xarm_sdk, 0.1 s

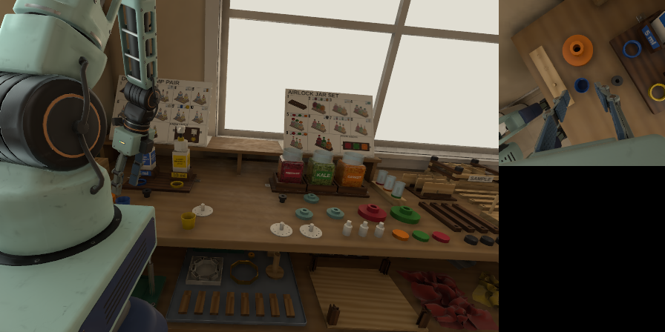R 419 98 954, 8 28 -96, 96 -27 0, 60. Base. Camera -260 -239 1289, 94 -4 -35, -2 -100 8
arm.set_servo_cartesian([419.0, 98.3, 954.4, -179.8, -16.9, 74.4])
arm.set_gripper_position(369)
base.move(0.0, 0.0, 0.0)

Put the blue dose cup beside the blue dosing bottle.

arm.set_servo_cartesian([419.8, 102.6, 936.5, -179.8, -16.9, 74.4])
arm.set_gripper_position(320)
base.move(0.0, -0.2, 0.0)
